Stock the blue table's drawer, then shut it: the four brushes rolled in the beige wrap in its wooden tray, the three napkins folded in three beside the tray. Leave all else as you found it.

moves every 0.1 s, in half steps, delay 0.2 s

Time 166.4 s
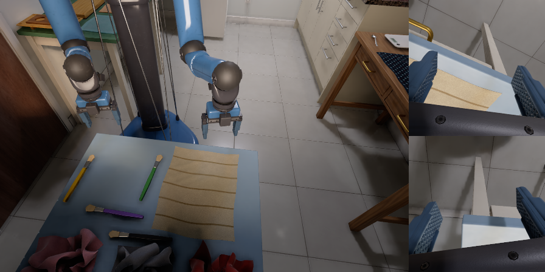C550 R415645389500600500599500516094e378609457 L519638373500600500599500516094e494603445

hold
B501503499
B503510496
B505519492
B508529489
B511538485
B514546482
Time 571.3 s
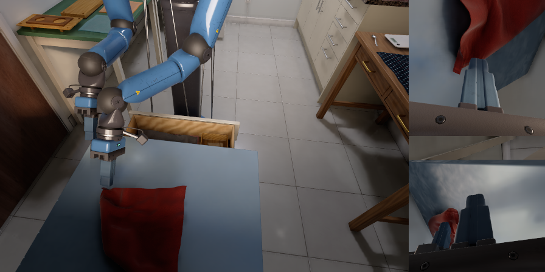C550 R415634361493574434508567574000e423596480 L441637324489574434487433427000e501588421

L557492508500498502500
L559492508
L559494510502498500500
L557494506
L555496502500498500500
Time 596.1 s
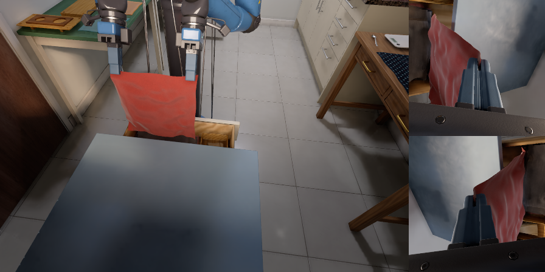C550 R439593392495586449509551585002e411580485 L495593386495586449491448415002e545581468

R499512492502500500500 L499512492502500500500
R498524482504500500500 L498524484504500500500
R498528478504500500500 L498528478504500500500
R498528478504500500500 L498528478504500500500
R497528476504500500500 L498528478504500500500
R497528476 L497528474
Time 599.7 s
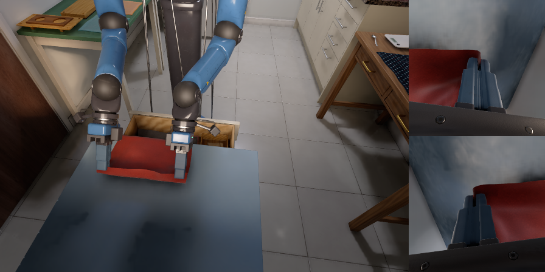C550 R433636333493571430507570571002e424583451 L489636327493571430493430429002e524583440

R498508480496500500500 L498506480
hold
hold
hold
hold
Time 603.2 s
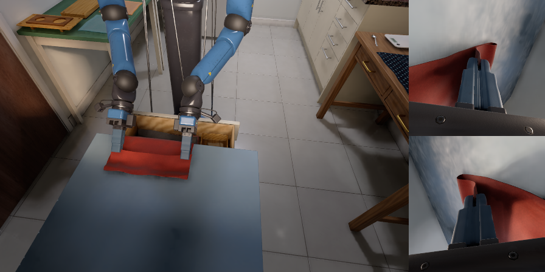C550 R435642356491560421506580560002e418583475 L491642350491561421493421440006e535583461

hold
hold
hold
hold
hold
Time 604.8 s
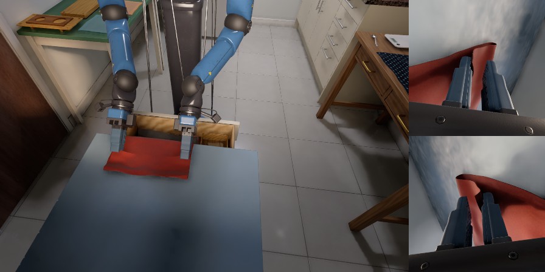C550 R435641357492560420506580559022e418582477 L491641351491560421493420440018e536583463

R502478538494500501514 L504480536494498501514
R503482542494500501500 L505482544494500501500
R503486548494500501500 L505486550494500501500
R504490554494500501500 L506490552492500501500
R506494556494500501508 L506494554492500501508
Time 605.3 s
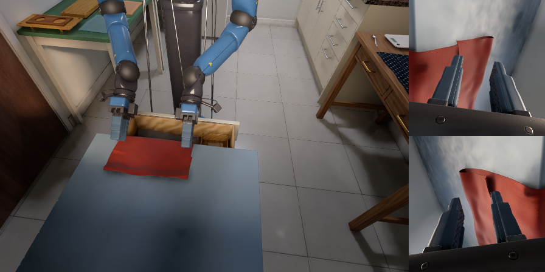C550 R436637366491556417506583555036e412580487 L492637360492556418494417444036e544580470

R506504554494500501500 L506504554494500501500
R505512550494500501500 L503512550496500500500
R505518546496500500500 L503518546496500500500
R504522540496500500506 L505522542496500500506
R503526530 L504526532
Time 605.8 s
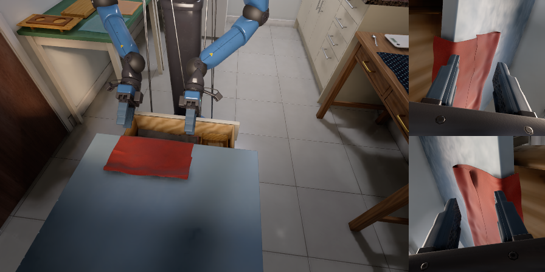C550 R437637381491551414505586551044e402576493 L493637375491551415495414449044e556577473

R502530522 L502530522
R502532518 L502534516
R502532514 L502532514
R501520508 L501520508
hold
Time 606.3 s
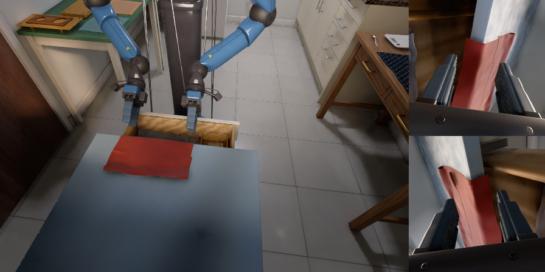C550 R438645388491550414505587549050e398576491 L494645382492550414495413450050e559577469

hold
hold
R498508486 L498506486
R497518470 L497514470
R496520464 L496518462
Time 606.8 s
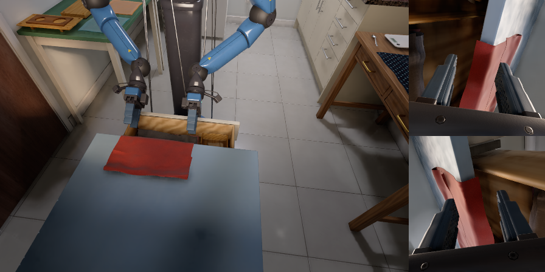C550 R438647388491550414505587550050e399576490 L494647382491550414495413450050e557577469

R498518464 L496518464500502500500
R498512468 L496510466
R497504470 L497502470
R497500470 L497500472
R497498472 L497500472
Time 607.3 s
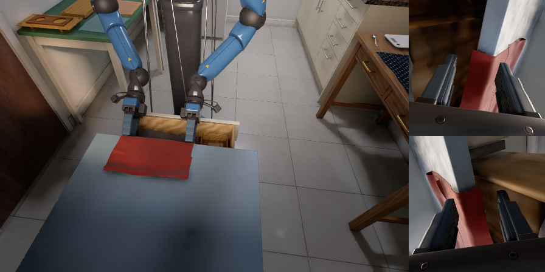C550 R437651378491550414505587550050e408579487 L493651372491550414495413450050e548580469

R498498484 L498498482
R500498496500500500494 L500498496500500500494
R500498502
R500496504 L500496504
R501494506 L501494506
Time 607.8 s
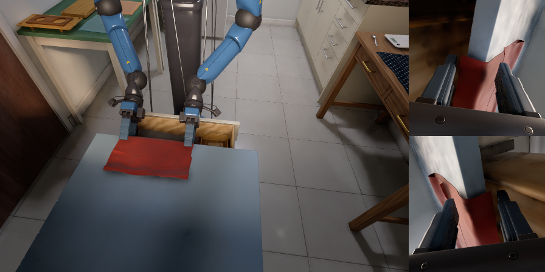C550 R437651374491550414505587550044e410580486 L493651368491550414495413450050e546580468

R501494506500500500494 L501494506500500500494
R501496506 L501496506
R501498506 L501498508
R501498508 L501498508
R501498510500500500494 L501498508500500500494
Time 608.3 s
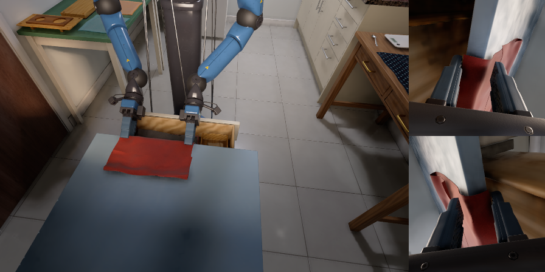C550 R437650376491550414505587550038e409579487 L493650370491550414495413450038e547580469

R501496510 L501496508
R501496508500500500494 L501496508500500500495
R501496506500500500495 L501496508
R501496506500500500494 L501496506500500500494
R500496504 L500496504
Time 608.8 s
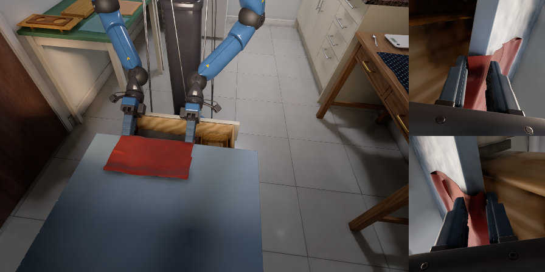C550 R437649378491550414505587550026e407579488 L493649372491550414494413450027e549579470

R500494502 L500496504500500500495
R500494502500500500504 L500494502
R500496502 L500494502500500500494
R500496500500500500494 L500496500
R500496498 L500498498
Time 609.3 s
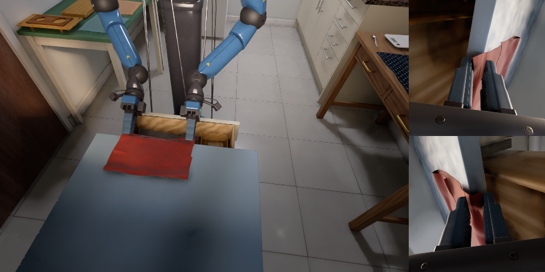C550 R437648379491550414505587550020e406578489 L493648373491550414495413450009e550579470

hold
R500500500500500500495 L498498498
L498498500500500500497
R500500500500500500497 L500500500
L500500500500500500497
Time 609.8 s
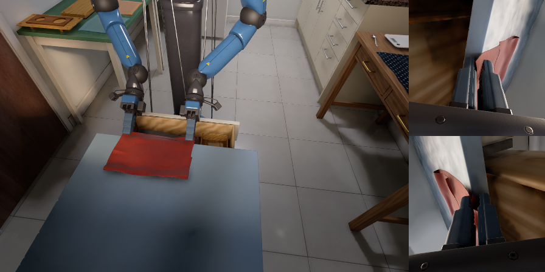C550 R437648379491550414505587550010e407578489 L493647373491550414494413450003e550579470

R500500502500500500497 L500500500
hold
R498506502
L500500500
L500500500500500500504
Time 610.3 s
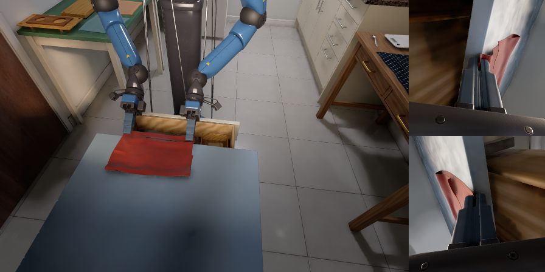C550 R437647379491549413505587549002e406578489 L493647373491550414495413450002e550579470

R498506502502500500504
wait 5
R498492498512500501500 L500486500508498499500
R496480496520502500500 L502472498514498498500
R497472492520502500500 L502468498518500498500
R499472490520500500500 L502470496518500498500
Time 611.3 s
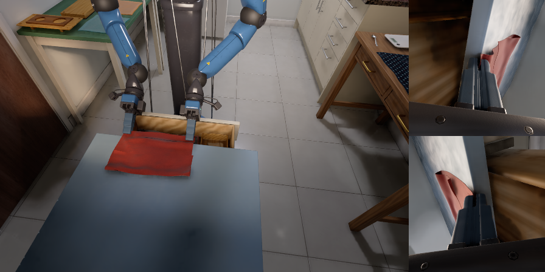C550 R437646379491554416506584554002e407578490 L493645373492553416495415447002e551579472

R498474486522500498500 L499474492520500498500
R498476482524500497500 L498476484524500497500
R498480478524500497500 L498480480526500497500
R497482476524500497500 L498482478524500497500
R497482476524500499500 L498482478524500497500
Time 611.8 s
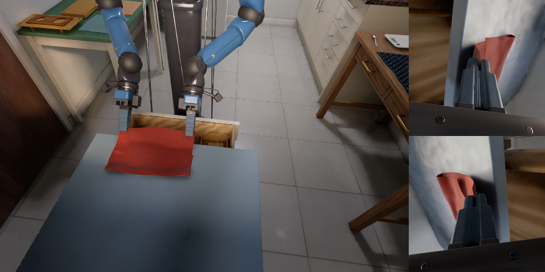C550 R436638374492572431508570571002e412580488 L493637370493571430493429430002e546580472

R499482476526500499500 L498482478526500497500
R499488476528500497500 L497488476528500497500
R497492474530500497500 L497492474530500497500
R497494472530500497500 L497494474530500497500
R497496470530500497500 L497496474530500497500
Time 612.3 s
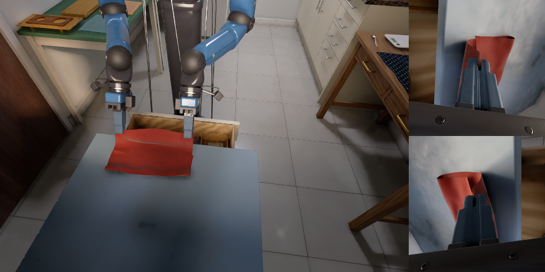C550 R436634368494585448509552585002e419583474 L493634364494585447492447416002e535583462

R497496472530500497500 L497498474530500497500
R497498472530500497500 L497498472530500497500
R497502474530500497500 L499502474532498496500
R495506474532500496500 L499506474532498496500
R497508474532500496500 L497508474530500497500
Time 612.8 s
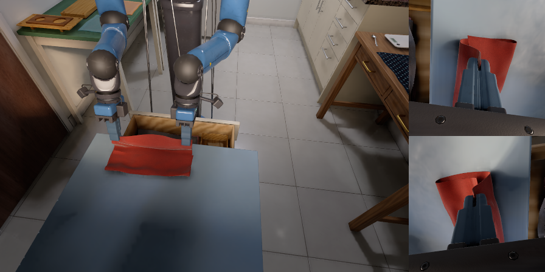C550 R435634360497597474510526596002e424583452 L492633357497596473490473404002e525583443

R497510472530500499500 L497510474530500497500
R497510474530500497500 L497510474530500497500
R497510476530500497500 L497510476530500497500
R498512480526500497500 L498512480528500497500
R498514484524500497500 L498514484524500497500
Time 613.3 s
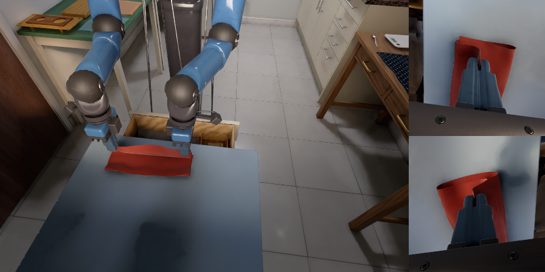C550 R434637353500600507510493599002e426577428 L491636349501600505490505401002e518578421

R498516486524500497500 L498516486522500498500
R498516486524500497500 L498516486524500497500
R498516486522500498500 L498516486524500497500
R498514486522500498500 L499514488522500498500
R499508492514500498500 L499508494514500498500
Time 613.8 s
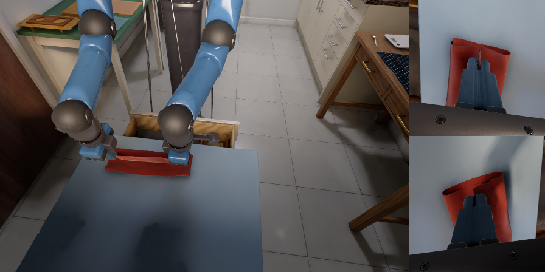C550 R434641348503596530510470595002e426565408 L491641345503596528491528405002e513567402

hold
hold
hold
hold
hold
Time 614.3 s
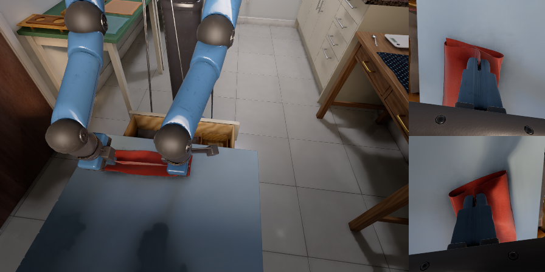C550 R434642347503594535509465593002e426559401 L490642344504594534491534407002e512563397

hold
R500500498498500500510 L500502496500502500510
R500500496498500500524 L500502496500502500524
R499498494 L499500494
R499496492 L499498492
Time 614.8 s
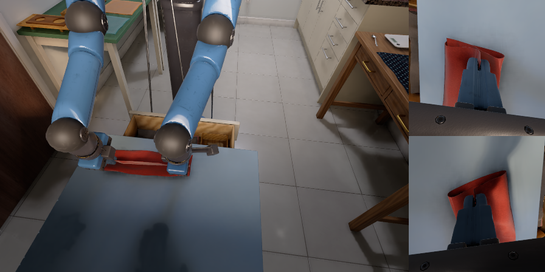C550 R434642347503594534509465593003e426560402 L490642343504594534490534407002e511562396

R499496490 L499496492
R499496490500500500504 L499496490500500502504
R499496492498500500500 L499496492498500502500
R500496496 L500496496
R500498498498500500500 L500498498498500498500
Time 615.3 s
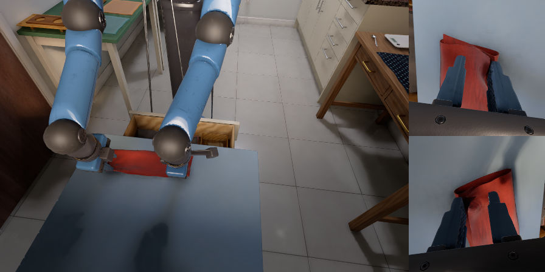C550 R433642344503594534509466593030e426557399 L490642341503594534490534407030e511560393

R500496496496500500510 L500496496496500498510
R499486494494500501500 L499486494494500501500
R499478492490500501500 L499478492490500501500
R501474488488500501500 L501474488488500501500
R499476490490500501500 L499476490490500501500
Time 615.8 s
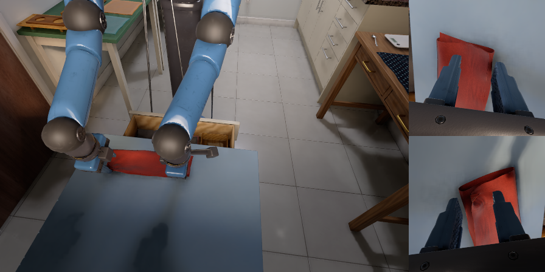C550 R433639343503595530510470595040e426560402 L490639339503595530490530405040e512563396

R499484494494500501500 L499484494494500501500
hold
hold
hold
hold
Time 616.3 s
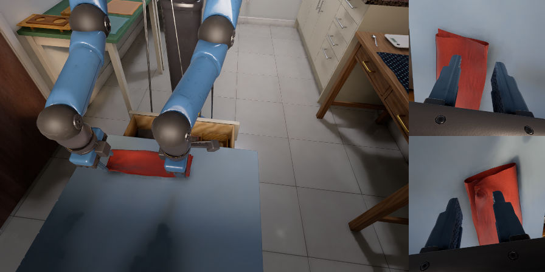C550 R433635341502597524510476597040e426563405 L490635338503597524490524403040e512565399

hold
R502496504498516504516 L498496504498486498516
R505496506497530506500 L497496506496472496500
R505496508495534507500 L497496506493466495500
R505496508495534507500 L497496508493466495500
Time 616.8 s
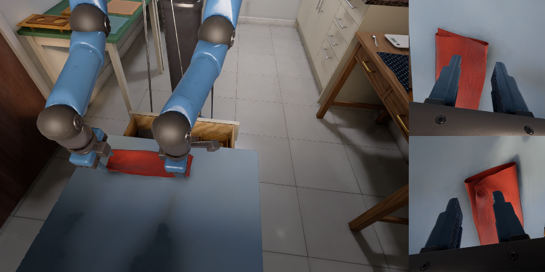C550 R433635341502597523518477596040e426564407 L490635338502597523497523403040e513566400

R505496508495532507500 L497494508495466494500
R505494508497532506500 L497496508495466494500
R505494506497534506500 L495496507495468494500
R505496506495534507500 L497496506495468494500
R503496508495534507500 L497494506493466495500
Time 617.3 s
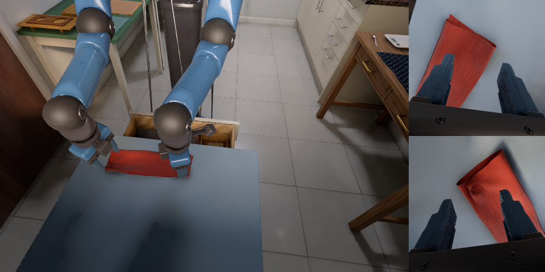C550 R435634343503598518549483586056e427568412 L489634340500598518530517406056e514570405

R503496508497534506500 L497496508493466495500
R505498508497532506500 L497498508495468494500
R507498505495532507500 L497498506495468494500
R507500505494534505500 L497500506496466496500
R507504507496534502500 L495504509496466498500
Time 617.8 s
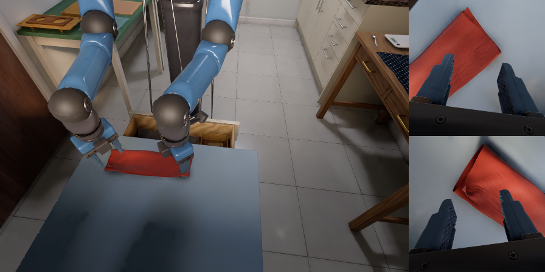C550 R436633345501599513574490566056e427571417 L488633342501599513558510419056e514572410

R507506507496534502500 L493506509494466499500
R507506507496534502500 L495506509494466499500
R507506507494534503500 L495506509496466498500
R507506507494532503500 L495506509496468498500
R507508507494532503500 L495508511494468499500
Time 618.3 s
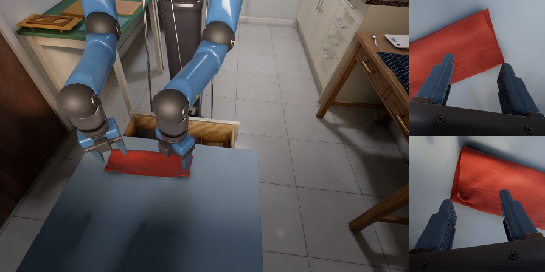C550 R438634347502600508592495538056e427574422 L486634344500600508582505443056e515574414

R507506507494534503500 L495508509494466499500
R507508509496534502500 L495508509496466498500
R507508507496534500500 L495506509496466498500
R507506505494534501500 L495506509494466499500
R507506507496530502500 L497506508494470499500
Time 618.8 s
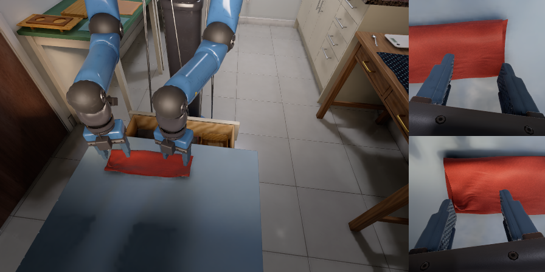C550 R440637349501600503600499507056e428576427 L485637346500600503596501471056e516576419

R504504504498518502500 L499504506498482500500
L498500502500494500500
R500500500
L500500498
L500502498
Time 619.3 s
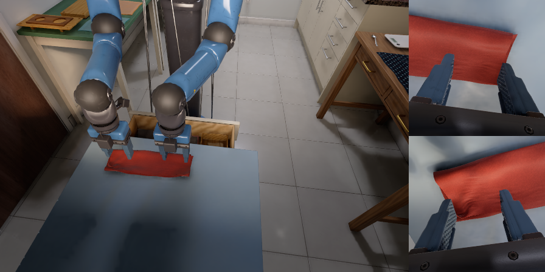C550 R441638350500600500599500489056e428576428 L484638348500600500599500489056e516577421

R500510502 L500512500
R502522502 L498522502
R502526500 L498526500
R502526500 L498526500
R502526500 L498526500
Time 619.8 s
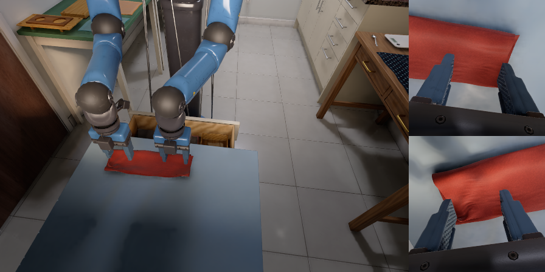C550 R441641350500600500599500489056e428576428 L484641348500600500599500489056e516577420

R502524500 L498526500
R502514500 L500514500
L500504502
R500500502
hold
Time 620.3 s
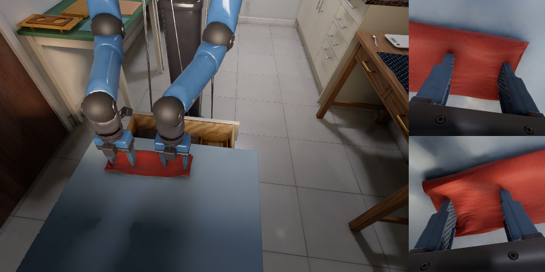C550 R441647350500600501599500489056e428576427 L484647347500600500599500489056e515577420

R500500500
L500502500
L500504500
L500506500
L500508500
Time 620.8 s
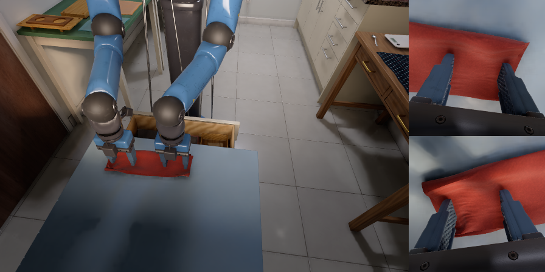C550 R441647350500600500599500489056e428576428 L484647347500600500599500489056e515577420

hold
L500508500500500502495
hold
L500508500500500500494
hold
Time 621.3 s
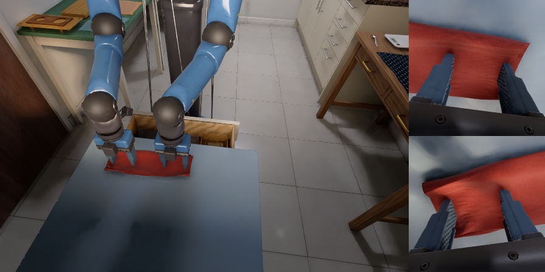C550 R442647350500600500599500489056e428576428 L484647347500600500599500489056e515577420

L500506500
hold
L502508502500500502496
L500508502
L498508502500500500494
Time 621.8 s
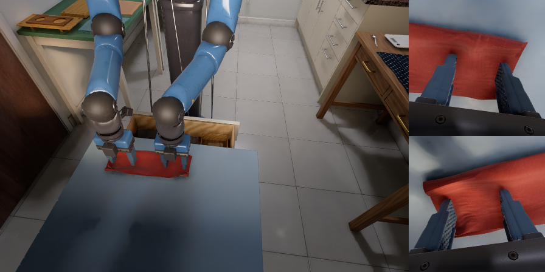C550 R441647350500600500599500489056e428576428 L483647347500600500599500489046e515577420

L496508502
L494508503502500502495
L494508503
L494508503500500500494
L494508503
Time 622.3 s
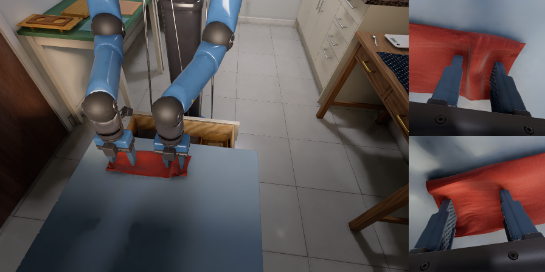C550 R442647350500600500599500489056e428576428 L483647347500600500599500489036e515577419

L494508503500500502496
L494508503
L494508503500500502494
L494508503
L496508502502500500495
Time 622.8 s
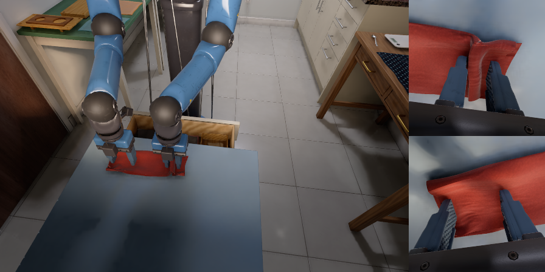C550 R442647350500600500599500489056e428576428 L481647347500600499599500489021e514576419

L494508503
L494508503500500502494
L494508503500500502500
L494508503500500500496
L494508503
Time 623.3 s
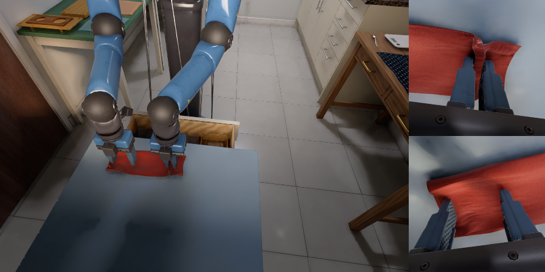C550 R442647350500600500599500489056e428576428 L480647348500600499599500489012e514576419

L494508503
L494508501
L494508501502500502497
L494506503
L496508502500500500497
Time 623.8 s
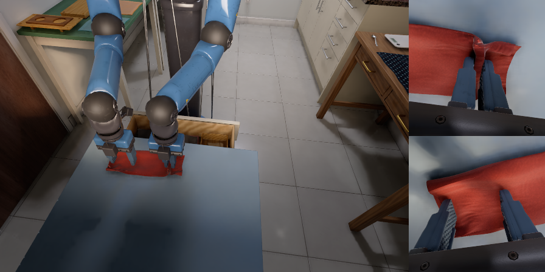C550 R442647350500600500599500489056e428576428 L479647348500600499599500489010e513576418

hold
hold
hold
R500490498
R502480496498500498500
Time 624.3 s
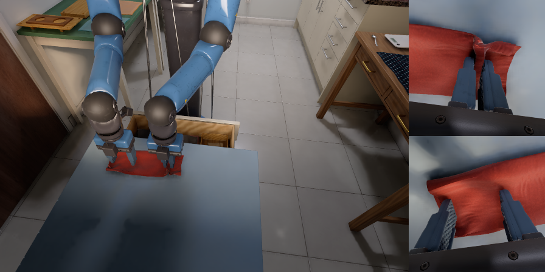C550 R442647350500600500599500489056e428576428 L478647348500600499599500490010e513576419

R506488495
R508500497
R506512497
R502518498
R500512500
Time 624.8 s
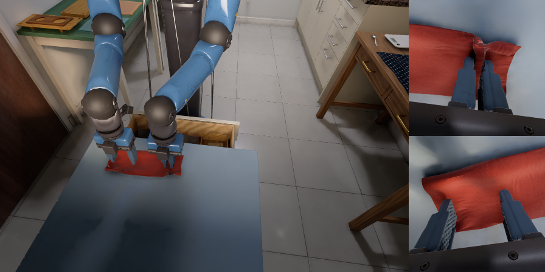C550 R443645349501600499599499489056e428576428 L478647348500600499599500490010e513576419

R500504500
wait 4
R498502498
hold
hold
R500500498
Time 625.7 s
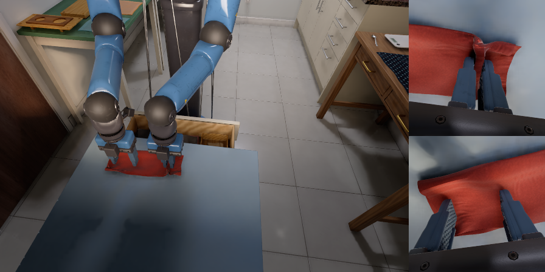C550 R443647349501600499599499489056e429576427 L478647348500600499599500490010e513576419

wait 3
R500504500
R500508500
R500510500
R500512500
hold
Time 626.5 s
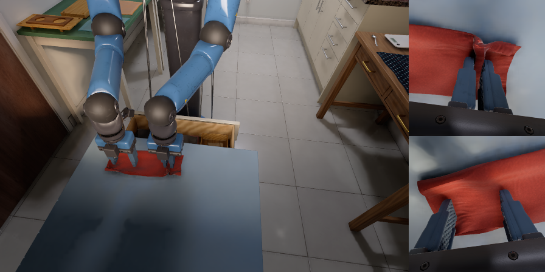C550 R443647349500600499599500489056e429576427 L478647348500600499599500490010e513576419

R500510500502498500494
hold
R498508500500500498500
R498508500
hold
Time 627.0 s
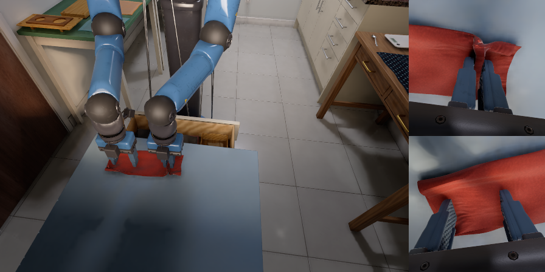C550 R443647349500600499599500490051e429576427 L478647348500600499599500490010e513576419

hold
R500508500500500498494
R502510500
R504510500500500498494
R506508499
